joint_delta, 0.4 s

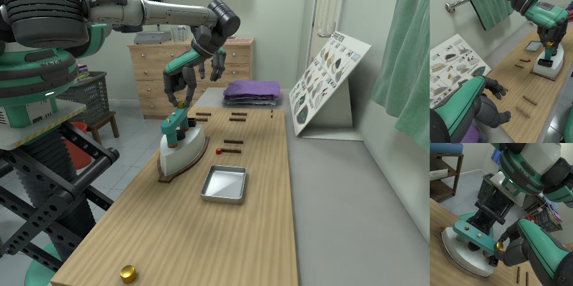R joints 107 -1 -103 55 -44 107 58, 443 46 153, -4 -1 -100, -100 -1 4, 6, tips 15 33 124, 16 61 125, 7 45 63, -10 42 56, -22 42 51. L joints 129 92 -119 113 110 -56 -9, 452 312 155, -13 -23 -96, -87 49 0, 36, tips 15 -21 125, 24 -73 126, 7 -72 126, -10 -40 66, -21 -39 59. Torso joints 221. Base. Camera 669 -533 364, -21 85 -48, 98 21 -4

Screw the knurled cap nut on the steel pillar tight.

R502502501504501500502503t500497500i500503500m500500500r500499500l500500500 L500500500500500500500501t500500500i500500500m500500500r500500500l500500500 B500500500
